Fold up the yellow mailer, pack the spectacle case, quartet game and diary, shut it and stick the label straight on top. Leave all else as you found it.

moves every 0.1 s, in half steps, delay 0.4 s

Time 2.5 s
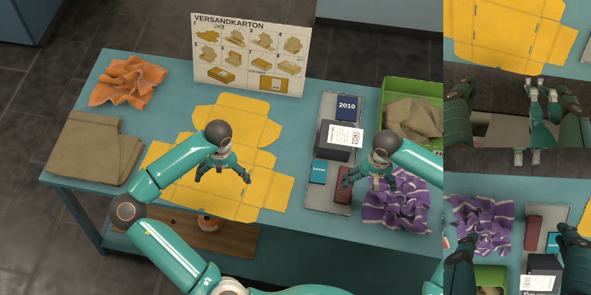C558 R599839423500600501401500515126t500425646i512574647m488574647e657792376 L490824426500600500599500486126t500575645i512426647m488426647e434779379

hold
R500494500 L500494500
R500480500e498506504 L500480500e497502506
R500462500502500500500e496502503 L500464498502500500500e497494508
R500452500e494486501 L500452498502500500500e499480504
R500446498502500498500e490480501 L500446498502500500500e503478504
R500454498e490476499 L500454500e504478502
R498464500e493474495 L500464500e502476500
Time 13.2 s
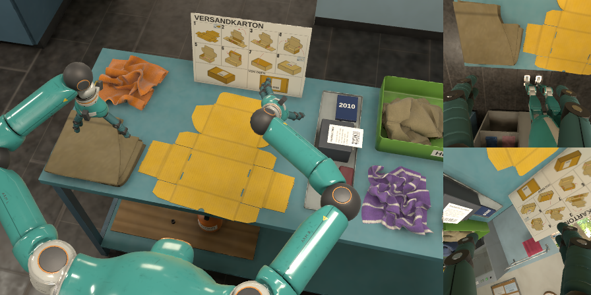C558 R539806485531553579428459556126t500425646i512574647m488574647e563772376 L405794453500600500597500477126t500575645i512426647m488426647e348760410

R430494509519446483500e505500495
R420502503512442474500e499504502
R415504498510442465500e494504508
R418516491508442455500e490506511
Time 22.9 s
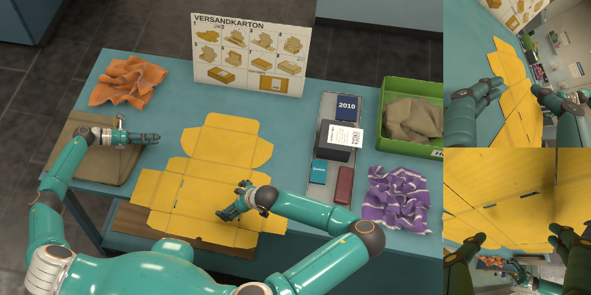C558 R494862424454579540444509418104t500439646i512560647m488560647e577787359 L431855484596525510527416452046t500531645i512470646m488465647e362823406

R490544492501502506500
R497532497506500501500
R500518498514500497500
R499512496521500495500
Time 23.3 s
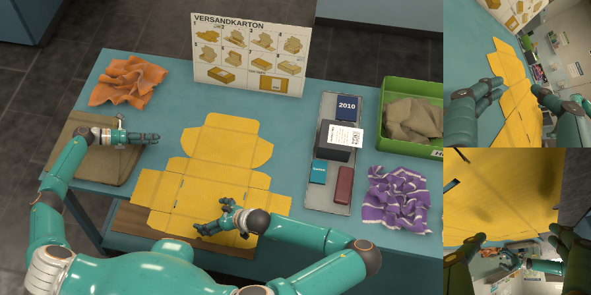C558 R478865414438566543439493421104t500439646i512560647m488560647e577803353 L431854484596525510526416452045t500532645i512469646m488469647e363823406

R499510494525500494500e494558452
R499510494525500494500e488564443
R499510496525500494500e483562440
R499510496527500493500e481560439
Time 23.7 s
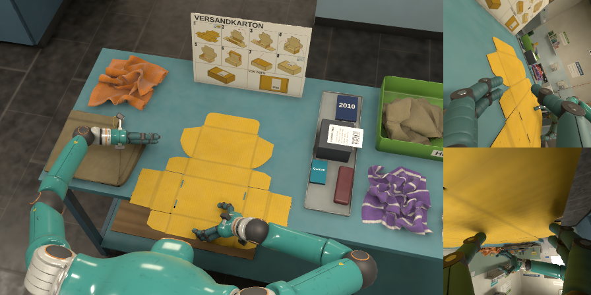C558 R478871414438562548438499421104t500439646i512560647m488560647e575812349 L431855484596525510527416452046t500532645i512469646m488469647e363823406

R499510496525500494500e477558440
R499508496521500495500e473556441
R500506498516500496500e476544452
hold
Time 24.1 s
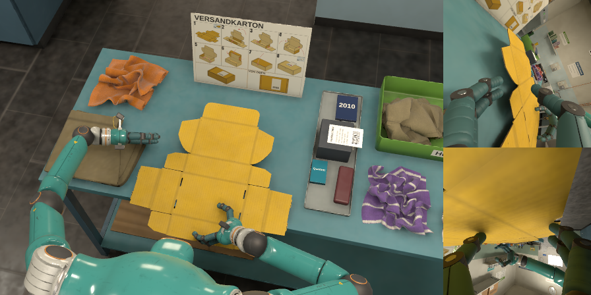C558 R477873413441555559439517423104t500439646i512560647m488560647e573825338 L431854484596525510527416452046t500532645i512469646m488469647e363823406

hold
hold
hold
L533502492494504499500
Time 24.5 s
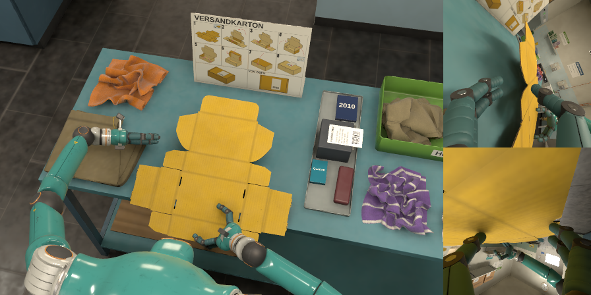C558 R477874412442548566440529426104t500438646i512560647m488560647e568836326 L431855484596525510527416452046t500532645i512469646m488469647e363823406

L567502486488510501500
Ri500499500 L588500483485512499500
L596500481484512500500
L596500479485512499500
L585498479490510500500
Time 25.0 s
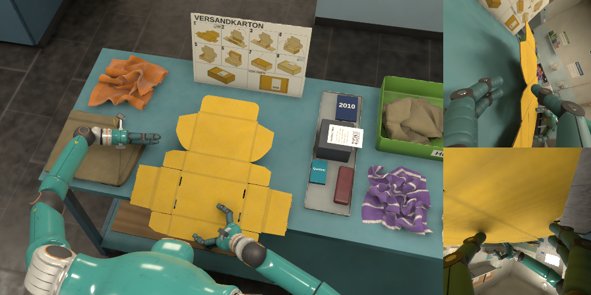C558 R477874412442548566440530426105t500439646i512560646m488560647e568836326 L434855483596525508526415453046t500532645i512469646m488469647e364823407

L568496481
L550492486498500500500
Ri500498501 L527494491
hold
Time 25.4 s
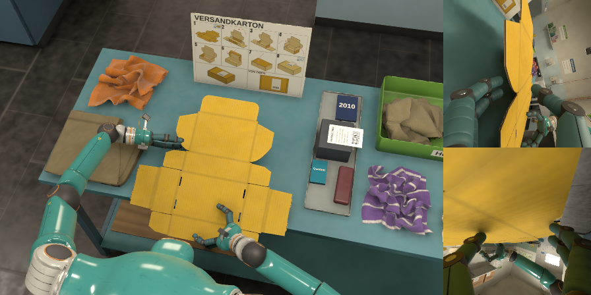C558 R477874412442548566440529426105t500439646i512561646m488560647e568836326 L454855479597525496521410461046t500532645i512469646m488469647e376823411

L500500500
hold
L500502500
R500498502492502502500i500498500e499500504 L499504496504502499500
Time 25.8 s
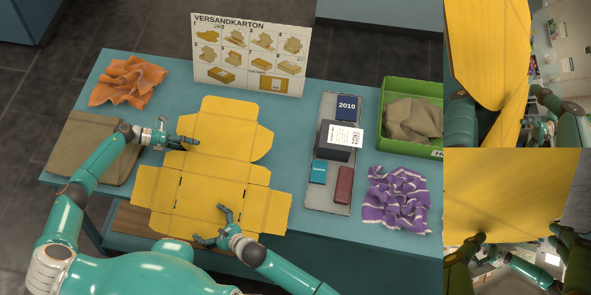C558 R477874412442548566440529426104t500439646i512560646m488560647e568836326 L466854475597525494521409463046t500532645i512469646m488469647e380824412

R503494503483502504500e501494512 L498506490508502498500
R503492503477502506500e505490519 L497508486510502500500
R503492503473502507500i500499500e506486525 L497508486512504499500i500501500
R503492505469500508500i500501500e509476539 L499506486510504498500
R504494507465500509500t500499499e514466548 L501502487508504498500i500502500
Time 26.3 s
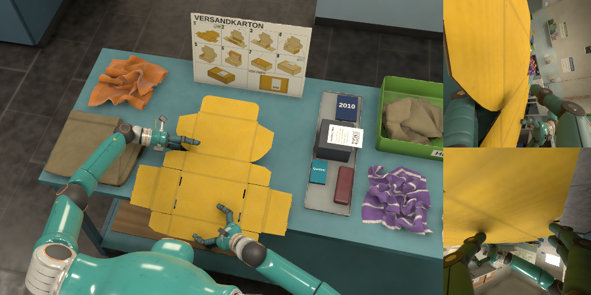C558 R477874412442549565439527425104t500439646i512560647m488560647e568836326 L465854475597525494521410462046t500532645i512469646m488469647e380824412

R502502508469500508500e509468545 L499500488505504497500i500503500
R501512506475500506500 L500494490501504498500
R503524503483500504500t500497500 L502492491500504498500
R502536501t500496500 L502494491500504498500i500505499
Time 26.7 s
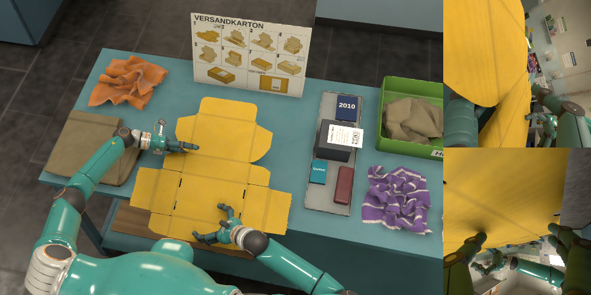C558 R478871413440558555438510422102t500440646i512559647m488560647e569833332 L465855472597525494519413454047t500532645i512467647m488469647e378826410

R502536500 L503494495m500504499
Rt500494501 Li500505499m500507499
Lm500508499
Li500504500m500509499
